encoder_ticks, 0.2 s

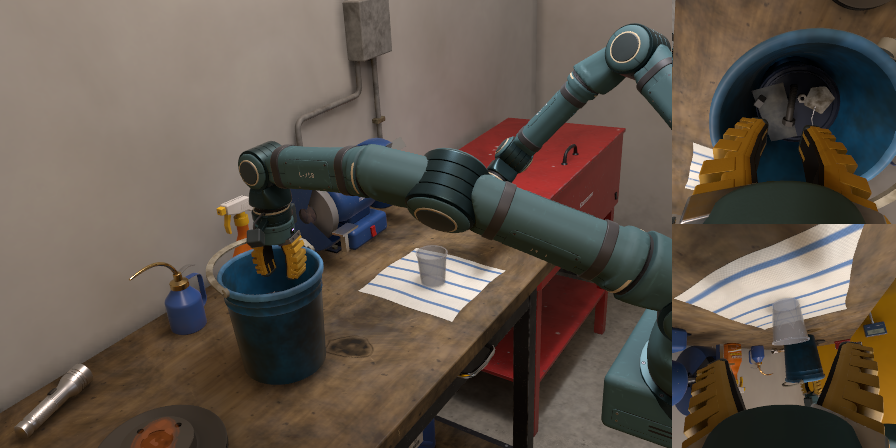R joints 20 41 6 99 -133 -44 54, 605 -169 111, 27 76 -59, -94 33 0, 81. L joints 15 54 20 44 -37 84 -74, 706 319 207, 0 0 -100, 97 25 0, 34. Torso joints 160. Camera -59 1040 758, 60 -69 -41, -78 -61 -11
2281,2514,2120,3171,540,1552,2661,81,2214,2660,2279,2554,1632,3002,1207,34,160

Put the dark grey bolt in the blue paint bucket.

2281,2514,2120,3172,540,1553,2660,81,2217,2585,2298,2617,1637,3025,1227,74,160
